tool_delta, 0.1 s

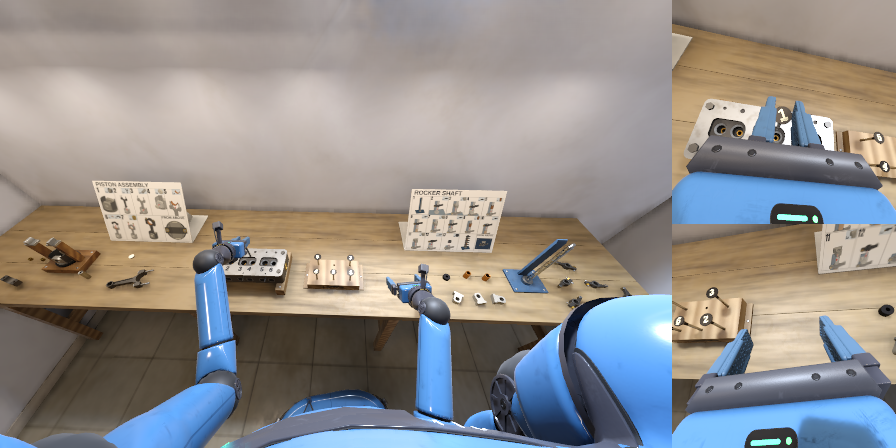R 242 738 392, -7 65 76, 100 0 10, 94. L -354 674 522, 3 59 81, 100 0 -3, 25. Base. Camera 906, 0 74 67, 100 0 0

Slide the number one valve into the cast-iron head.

R500500500 L499447497509500494490 B500500500
